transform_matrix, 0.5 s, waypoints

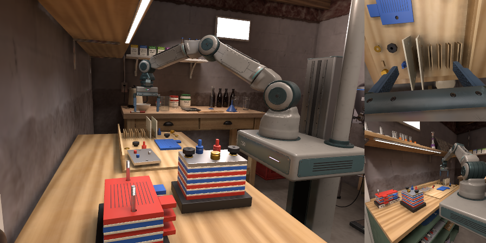R 519 -486 1024, 1 0 -100, 100 2 1, 110. Base. Camera 680 757 1180, -28 -95 -17, -96 27 4
matrix: -0.018 1.000 0.005 0.519 1.000 0.018 -0.001 -0.486 -0.001 0.005 -1.000 1.024; gripper: 0.110
base: 0.000 0.000 0.000

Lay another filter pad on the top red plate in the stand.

matrix: -0.018 1.000 0.006 0.505 1.000 0.018 -0.005 -0.520 -0.005 0.006 -1.000 1.021
